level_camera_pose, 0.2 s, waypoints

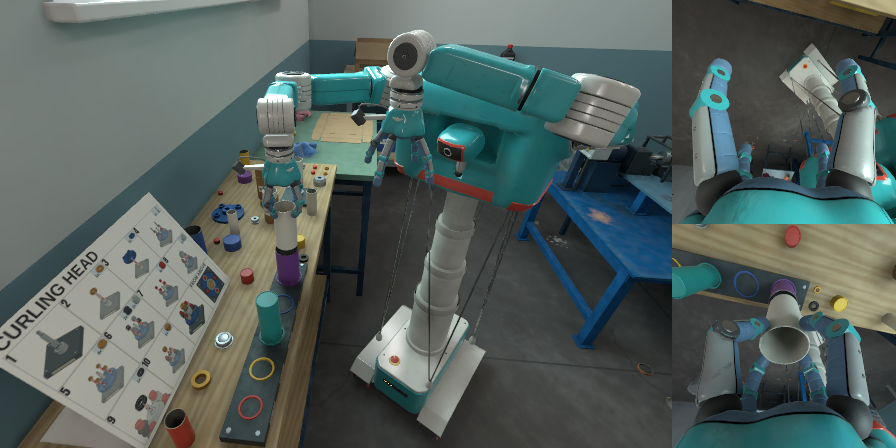R -112 427 677, 0 100 1, 62 -1 79, 48, tips 0 -30 123, 31 0 123, 0 31 123, -30 0 123. L 132 307 648, 0 100 0, -77 0 63, 126, tips 0 73 123, 73 0 123, 0 -73 123, -73 0 123. Base. Camera 663, 1 57 82, 100 -2 0
R472607419500600501562499579048t500500500i500500500m500500500r500500500 L533577412500600500423500563126t500500500i500500500m500500500r500500500 B500500500

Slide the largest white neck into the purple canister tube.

R471609419500600501562499579033t500506498i491500497m500491497r510500497
